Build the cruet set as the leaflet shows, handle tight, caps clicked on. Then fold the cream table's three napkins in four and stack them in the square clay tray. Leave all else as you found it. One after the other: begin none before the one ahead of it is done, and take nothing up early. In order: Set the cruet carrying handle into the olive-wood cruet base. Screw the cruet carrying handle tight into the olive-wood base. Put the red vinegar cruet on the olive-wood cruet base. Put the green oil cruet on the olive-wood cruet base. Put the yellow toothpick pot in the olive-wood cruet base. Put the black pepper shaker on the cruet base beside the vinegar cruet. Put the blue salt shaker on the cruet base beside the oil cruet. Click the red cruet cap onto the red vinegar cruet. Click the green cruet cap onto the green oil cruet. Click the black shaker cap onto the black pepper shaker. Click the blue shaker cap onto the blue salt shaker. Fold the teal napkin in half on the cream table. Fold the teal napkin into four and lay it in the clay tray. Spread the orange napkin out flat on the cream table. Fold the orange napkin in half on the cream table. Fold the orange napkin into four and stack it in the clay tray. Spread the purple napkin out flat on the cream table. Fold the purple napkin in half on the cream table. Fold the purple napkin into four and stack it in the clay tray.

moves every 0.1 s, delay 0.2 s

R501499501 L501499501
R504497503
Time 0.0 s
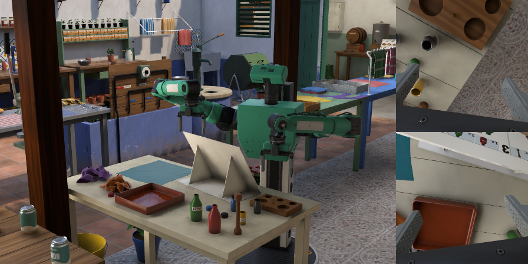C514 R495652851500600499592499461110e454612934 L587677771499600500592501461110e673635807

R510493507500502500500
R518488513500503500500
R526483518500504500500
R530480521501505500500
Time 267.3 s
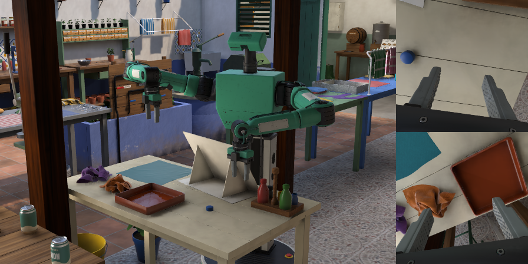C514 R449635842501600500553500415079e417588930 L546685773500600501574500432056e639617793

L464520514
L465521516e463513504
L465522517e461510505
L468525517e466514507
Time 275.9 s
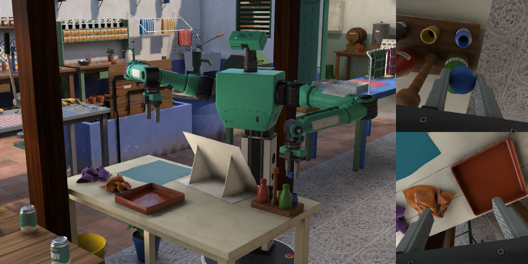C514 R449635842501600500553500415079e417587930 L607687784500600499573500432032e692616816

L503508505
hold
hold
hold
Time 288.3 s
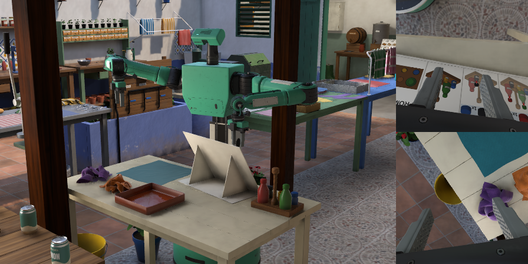C514 R392635946501600500544499410079e370587999 L552679890500600500566499425050e644615905

hold
hold
hold
hold
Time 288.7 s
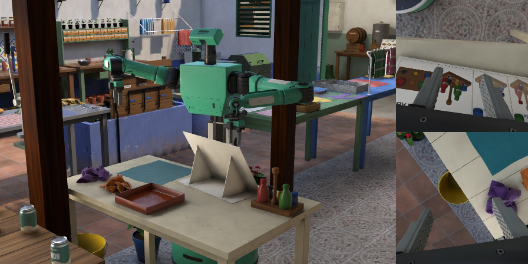C514 R390635951501600500543499410079e368587999 L549679894500600500565499424050e641615909

hold
hold
hold
hold
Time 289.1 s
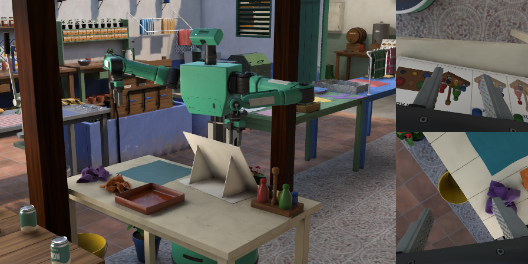C514 R390635951501600500543500410079e368587999 L550679894500600500565500424050e641615909

R502501498500504500500 L497499504
R503504495500508500497 L494499508
R505507491500512500500 L489499512
R506509487500515500500 L486500514500499500500
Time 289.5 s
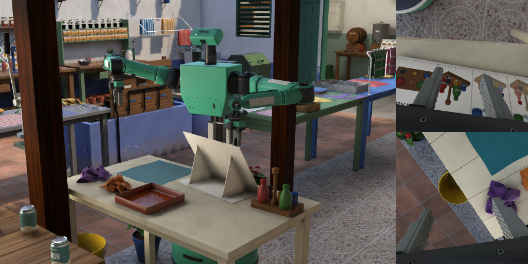C514 R390636950501600500542500409079e368587999 L549679894500600500565500424050e641615909

R508510484500518500500 L483500516
R508510484500519501495 L483499516
R509510484500519501500 L483499517
R508510485499519500497e504496481 L483499518500499500500
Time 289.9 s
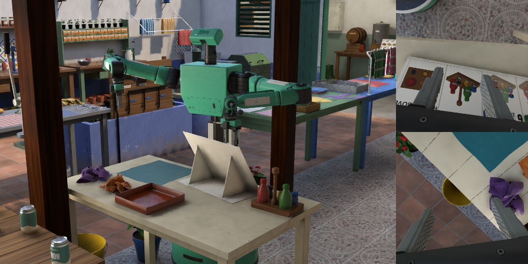C514 R392639946501600500525500403076e368587999 L545680899500600500566500425050e636616904

R508510485499520500500 L483499518
R508510484499519500497 L482499517
R508511484500519500500 L482499517e477501486
R508510483500519501497 L482500517e475500486
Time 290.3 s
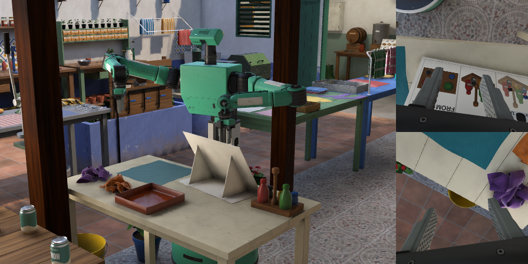C514 R396644938500600500494500400068e370585999 L536680906501600500567499426050e628617899

R508510484500519501500 L483500517500499501500e476501488
R508512485500519500500 L483500517e476502488
R508510485499519500500 L483498517500499500500
R509512485499519500496 L482500517
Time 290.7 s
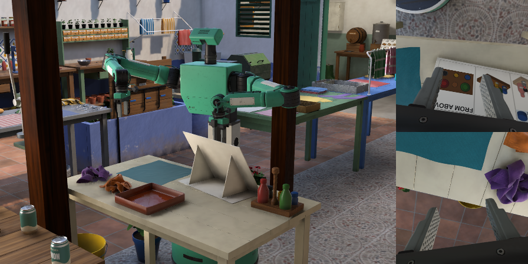C514 R399649931500600500466500406062e372585999 L528680913500600500567500426050e619617893

R508510485499520500500 L482500517500499500500
R508511486500520500500 L482501516
R508511486500519501500 L482501515
R509512486500519501500 L481502515500499501497
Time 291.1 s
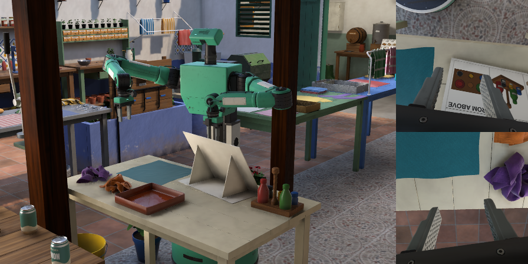C514 R403654924500600500441500419058e374586999 L521680919501600500568500427050e608618888

R509512486500519500500 L481502515
R509512486499519500497e508502481 L480502514500499500500
R508512486499519500500e509501480 L480503514500499500500
R508511486500519500497 L481503514500498500500
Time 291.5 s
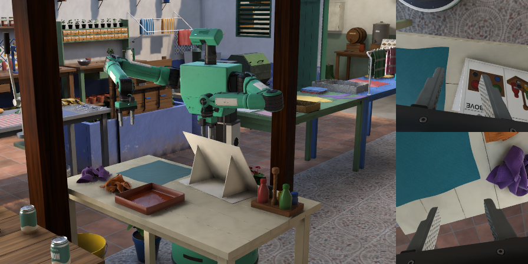C514 R406659918500600500421500439058e377587999 L513681925500600500569500428047e596620884

R509512487500519500500 L481503514
R509512486499519501500 L480503514
R508512486499519501500 L480503514500499500500e471503498
R508512487500519500500 L481503514e472502499
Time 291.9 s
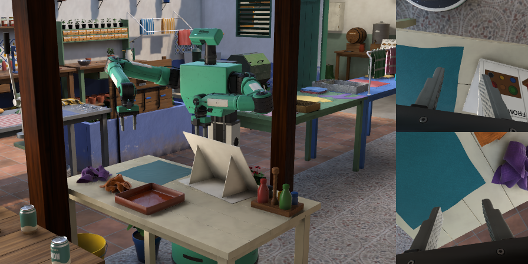C514 R410664911500600500407500463053e380588997 L504682931500600500571500429047e583622882

R508513488500519500500 L481503513500499501500e473503501
R509514488500519500497 L481503514500499501500
R508515488499520500500 L480502514500499500500
R508516489499520500500 L480503514500499500500
